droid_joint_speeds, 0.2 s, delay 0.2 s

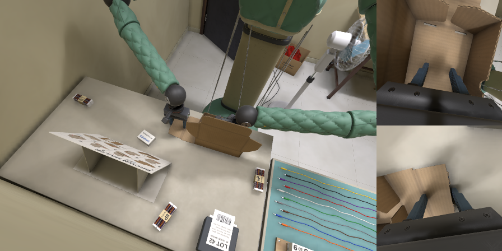R joints 60 48 -96 107 62 -67 56, 631 -200 814, -1 6 -100, 15 -99 -6, 61. L joints 51 38 -89 109 55 -59 -7, 593 11 817, 5 -34 -94, -99 -15 0, 51. Torso joints 865. Base. Camera 1101 49 1641, -50 -20 -84, -45 89 5

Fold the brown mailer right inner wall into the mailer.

[0.03, 0.01, 0.02, 0.05, 0.02, -0.05, 0.02, 0.45, 0.00, -0.01, 0.00, 0.00, 0.00, 0.00, 0.00, 0.53, 0.000, 0.000, 0.000, 0.00]
